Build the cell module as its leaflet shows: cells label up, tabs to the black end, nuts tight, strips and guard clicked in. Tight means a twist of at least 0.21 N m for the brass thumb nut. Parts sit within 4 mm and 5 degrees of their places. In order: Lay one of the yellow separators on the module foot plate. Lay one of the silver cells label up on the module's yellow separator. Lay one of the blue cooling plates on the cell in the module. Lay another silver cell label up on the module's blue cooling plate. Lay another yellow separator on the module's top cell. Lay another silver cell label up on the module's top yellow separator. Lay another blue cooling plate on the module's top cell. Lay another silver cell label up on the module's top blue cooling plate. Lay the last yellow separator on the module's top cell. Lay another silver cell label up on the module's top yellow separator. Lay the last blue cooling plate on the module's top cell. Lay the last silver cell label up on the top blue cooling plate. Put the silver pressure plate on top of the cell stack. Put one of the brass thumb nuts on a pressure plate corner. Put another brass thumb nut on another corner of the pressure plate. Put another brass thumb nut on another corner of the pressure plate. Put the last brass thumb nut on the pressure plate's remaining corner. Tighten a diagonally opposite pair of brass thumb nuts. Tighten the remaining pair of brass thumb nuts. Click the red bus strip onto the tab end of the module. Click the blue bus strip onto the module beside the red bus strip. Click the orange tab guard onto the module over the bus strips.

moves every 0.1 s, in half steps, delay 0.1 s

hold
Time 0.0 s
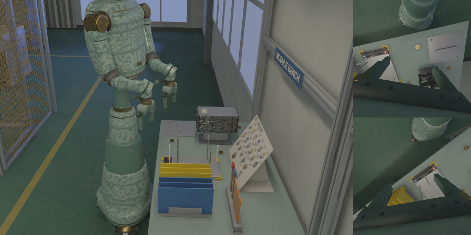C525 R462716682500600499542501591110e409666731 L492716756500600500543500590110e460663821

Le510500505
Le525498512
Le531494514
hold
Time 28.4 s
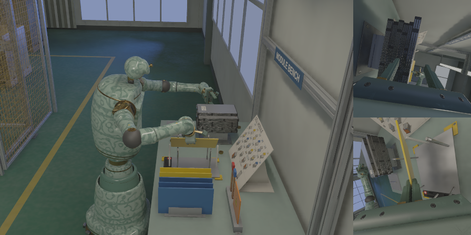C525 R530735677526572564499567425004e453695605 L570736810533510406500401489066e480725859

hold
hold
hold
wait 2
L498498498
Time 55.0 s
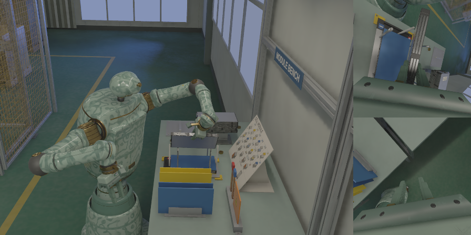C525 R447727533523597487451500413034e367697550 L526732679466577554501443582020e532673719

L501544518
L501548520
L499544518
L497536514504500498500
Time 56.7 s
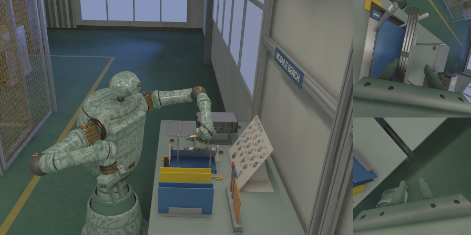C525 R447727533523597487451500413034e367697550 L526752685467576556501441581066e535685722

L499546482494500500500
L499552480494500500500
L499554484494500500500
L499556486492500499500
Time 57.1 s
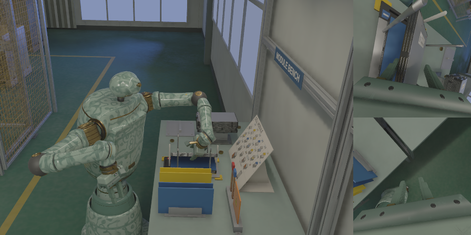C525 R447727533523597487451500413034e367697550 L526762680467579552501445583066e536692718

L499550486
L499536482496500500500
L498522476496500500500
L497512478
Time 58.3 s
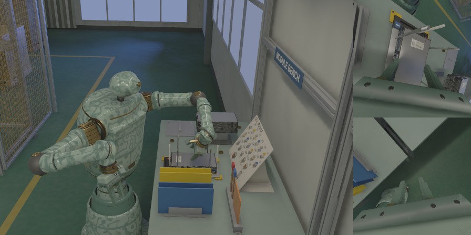C525 R447727533523597487451500413034e367696550 L526748669467582548498449586066e534685713

L496414494486458493500
L498440498481436491500
L500460498477422488500
L500468498475418486500
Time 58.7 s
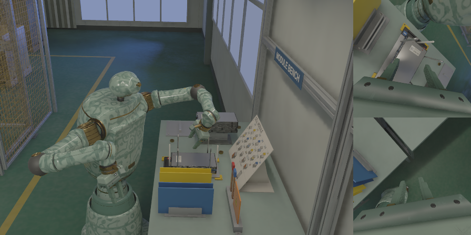C525 R447727533523597487451500413034e367696550 L526733668459589519457462582066e535684729

L502470496477416486500
L506472494481414487500
L510476493485412487500
L510480493489414491500
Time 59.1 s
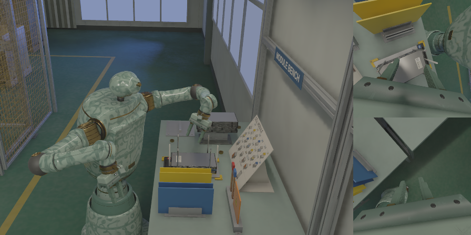C525 R447727533523597487451500413034e367696550 L527727666470594481411480542066e533690747

L513482491490412493500
L515482489494412496500
L517484487496412502500
L519486483493412508500
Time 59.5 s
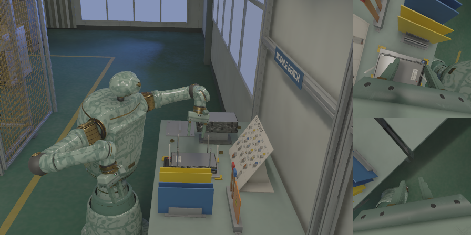C525 R447727533523597487451500413034e367696550 L531723664493593464404484478066e531692754

L521486481489414513500
L521484479485416519500
L521486479485426519500
L519490481485442517500
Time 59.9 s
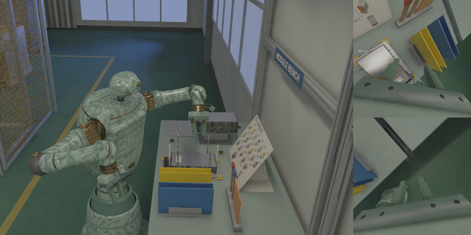C525 R447727533523597487451500413034e367696550 L536720659507589455437469429066e532694753

L513492487489462513500
L504496494496484506500
L500498500498496500500
hold
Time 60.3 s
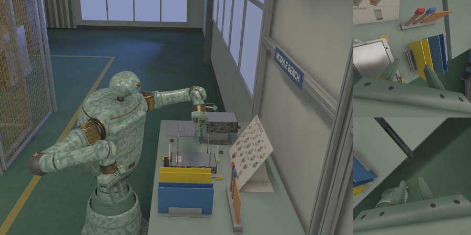C525 R447727533523597487451500413034e367696550 L537720658510587452452462421066e532695753

hold
B499502503
B498508512
B495518524
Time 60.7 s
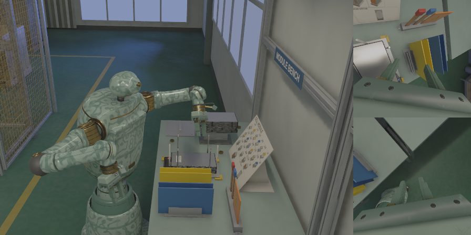C525 R450727535523597488453500412034e369696551 L538720661511587452453462420066e531695756

B492527536
B489535547
B487541557
B486545562
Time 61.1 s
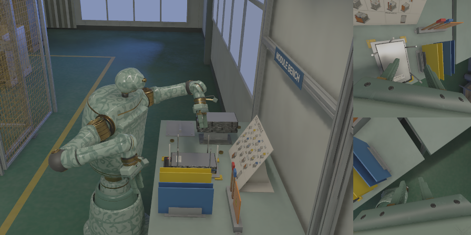C525 R473727558524597491465500406034e391696562 L543720695518587454465462414066e523695788

B484548566
B484549567
B484548565
B485545561
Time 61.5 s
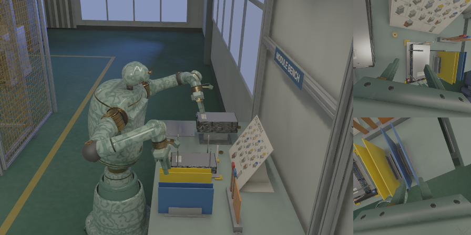C525 R501727596526597496485500401034e420696583 L542720744527587458483462409066e503695831

B488540555
B490533545
B492526534
B495516522
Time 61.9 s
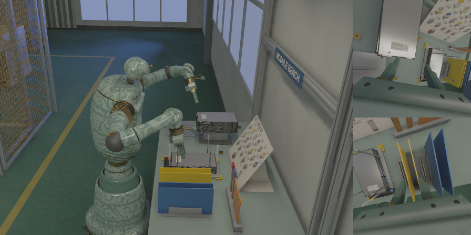C525 R516727625526597499499500400034e437696601 L535720778532587462496462408066e485695858

B498507509
hold
hold
hold
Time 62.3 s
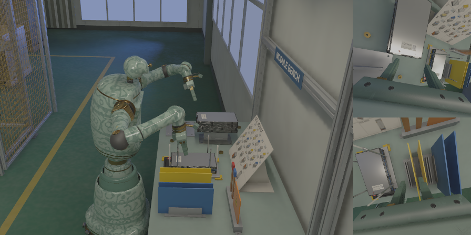C525 R517727628526597500501500400034e439696603 L534720781533587463497462407066e482695861

hold
R500526498 L515506479498502504500
R502556494 L533512456495504510500
R505574492 L546518439495506512500
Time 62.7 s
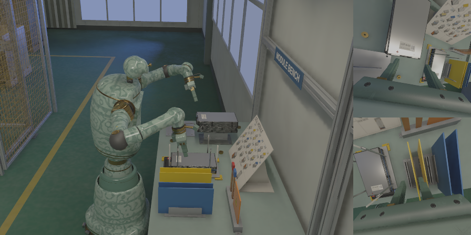C525 R517733628526597500501500400034e438698603 L538721776529588461497460408066e487696857

R502574494 L553520431495506514500
R498566498 L555520427493506516500
R498556500 L555520425493506514500
R500552500 L555520425493506514500
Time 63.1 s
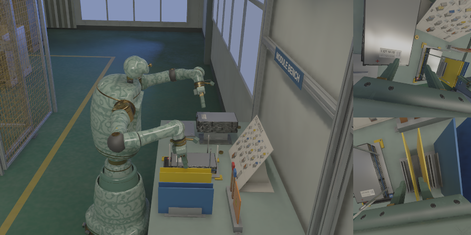C525 R518748627526597500501500400034e436700603 L550726761517588456498456410066e499697841

R498546500 L557520426493506514500
R498526500 L557520428493506514500
L555520429493506514500
L546516437493504512500
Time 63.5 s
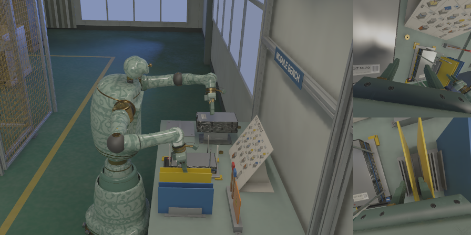C525 R518754627526597500501500400034e435700603 L563730745504587452499452413066e508698819

L537512450495502508500
L522506473496502504500
L507500492498500500500
L500498500
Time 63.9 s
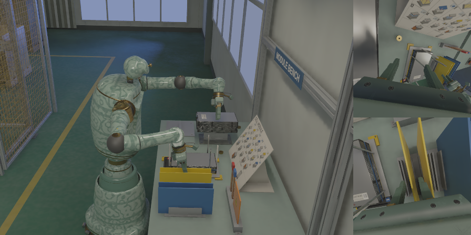C525 R518754627526597500501500400034e435700603 L568732738499586449499449414066e510697807

hold
hold
R500500500
L500498502
R502500502 L500498504
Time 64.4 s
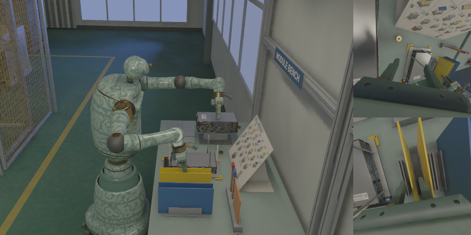C525 R518754627526597500501500400034e435700603 L568732738499586449500449414066e510697807

hold
R500500500
hold
hold
R498498500498500500466 L503522512
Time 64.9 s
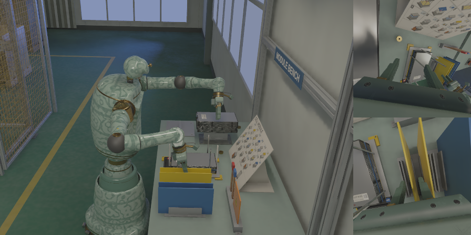C525 R518755627526597500501500400034e436700603 L568732738499586449500449414066e510697807

L509544523
L510548531
R500494502 L508536535
R498472502 L504520536
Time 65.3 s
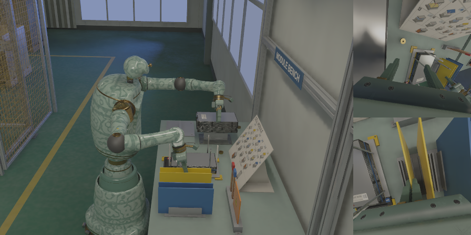C525 R518754627526597499500499400004e436700603 L570741744499586449500449414066e509702811

R500444502502500500500 L502504536
R502422504504500498500 L499502542
R507408509504500498500 L499502544
R509398513508500499500 L501502542
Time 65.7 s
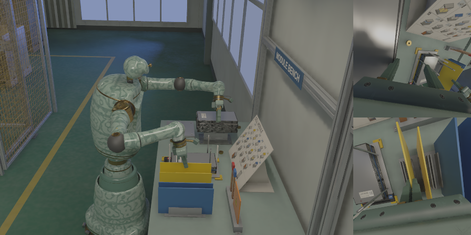C525 R518742627526597501500501400004e437698603 L570742751500586449499449414065e508703817

R513396515510500499500 L502500538
R520400529520500499500 L499494516
R527410548532500500500 L498484496
R532428560542500499500e534476508 L498466498e503492492
